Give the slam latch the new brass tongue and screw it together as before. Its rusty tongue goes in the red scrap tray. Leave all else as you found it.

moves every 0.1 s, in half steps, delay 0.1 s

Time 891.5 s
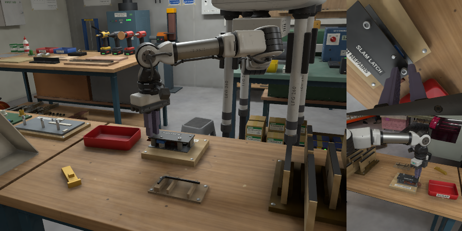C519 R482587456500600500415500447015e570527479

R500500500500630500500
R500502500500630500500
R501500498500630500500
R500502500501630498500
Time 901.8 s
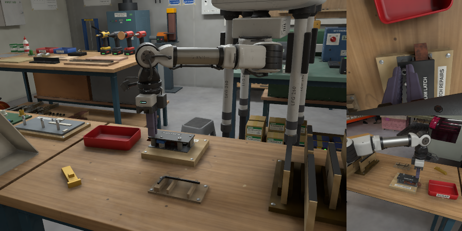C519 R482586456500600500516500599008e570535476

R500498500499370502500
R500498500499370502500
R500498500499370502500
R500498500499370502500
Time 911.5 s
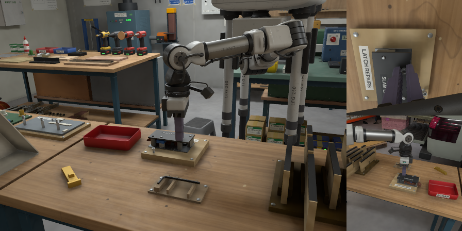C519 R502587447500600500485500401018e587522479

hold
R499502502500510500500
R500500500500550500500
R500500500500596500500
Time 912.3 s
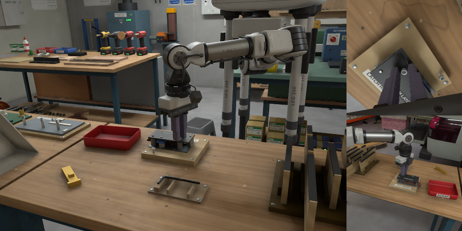C519 R502587447500600500421500439016e587526478

R500500500500630500500
R500500500500630500500
R500500500501630498500
R500500500501632498500
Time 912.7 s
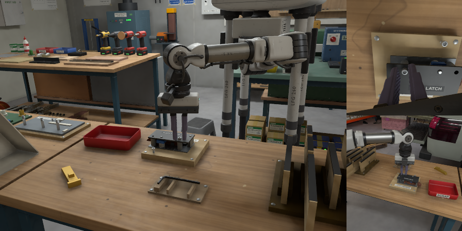C519 R502587447500600500406500533016e588531476

R500500500500632500500
R500502500500630500500
R500500500500630500500
R499500502501630498500
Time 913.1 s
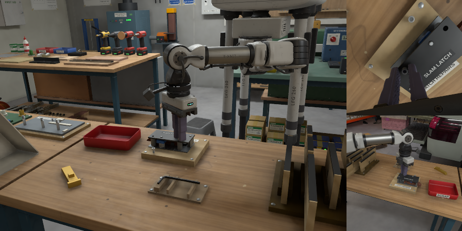C519 R502587447500600499468500595016e588535476

R499500502501630498500
R500500500501630498500
R500500500500630500500
R500500500500630500500e498520496
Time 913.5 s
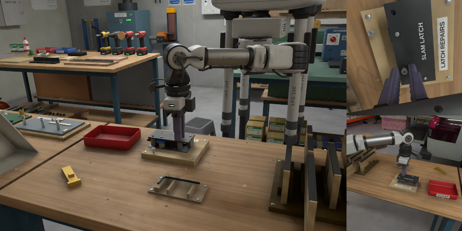C519 R502587447500600500544500590016e588537475

R500500500500630500500
R500500500501632498500
R500500500501632498500
R500500500501630498500
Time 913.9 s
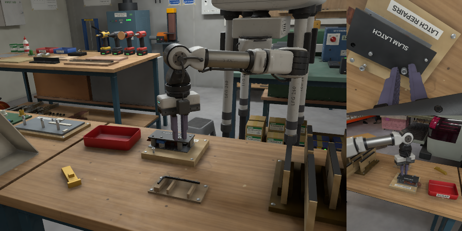C519 R502587447500600500599500511016e587540475

R500500500500630500500
R500500500500622500491
R500500500500580500500
R500500500500534500500
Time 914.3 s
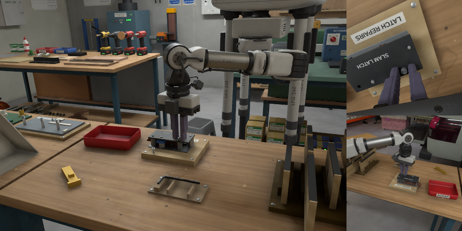C519 R502587447500600500574500432016e587542474

hold
hold
hold
R500500500500450500497
R501500498500400500497
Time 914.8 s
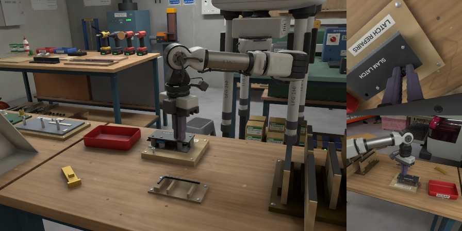C519 R502587448500600500570500428009e587542474

R501500498500372500497
R501500498500370500497
R501500498500370500497
R501500498498370499497
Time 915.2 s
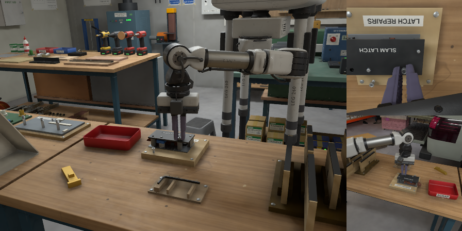C519 R502587448500600500600500506009e588539475

R501500498498370499497e502496501
R500500500499368502497
R500500500499368502497
R501500498499370502497
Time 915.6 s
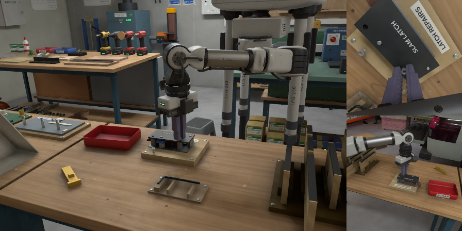C519 R502587448500600500557500582009e588538475

R501500498498370499497
R501500498500370500497
R501500498500370500497
R501500498499370502497
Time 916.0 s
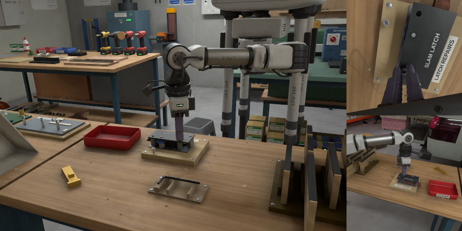C519 R502587448500600500483500599009e588536475

R501500498498368499500
R501500498498368499497
R501500498498370499497
R501500498497370500500
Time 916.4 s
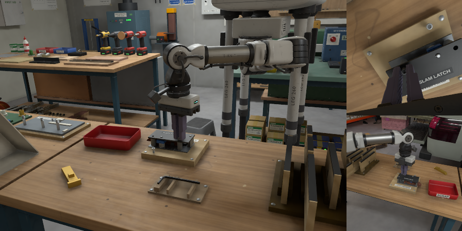C519 R502587448500600500408500538009e588531476

R501500498497370500497
R501500498500370500497
R501500498500370500497
R501500498500370500497
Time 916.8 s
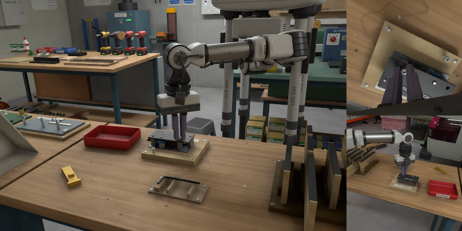C519 R502587448500600500407500462009e588528477

R501500498498370499497
R501500498498378499506
R501500498498418499500
hold
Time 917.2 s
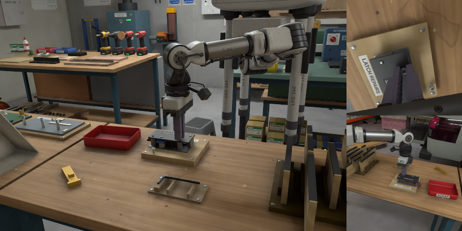C519 R502587448500600500478500402009e587522479

R500500500500494500500
R499500502500508500500
R499500502500550500500
R500500500500596500500
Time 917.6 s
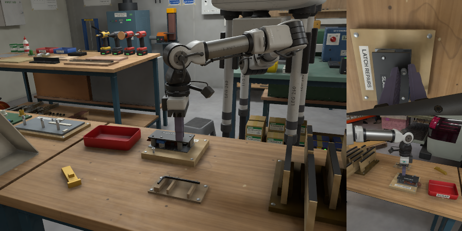C519 R502587447500600500481500402015e587522479

R501500498500624500500
R500500500500630500500
R500500500501630498500
R499500502501630498500
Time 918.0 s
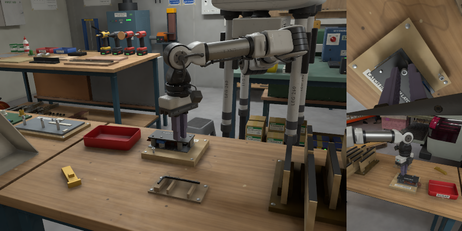C519 R502587447500600500421500438015e588526478

R500502500500630500500
R500500500500632500500
R500500500500630500500
R499500502500630500500
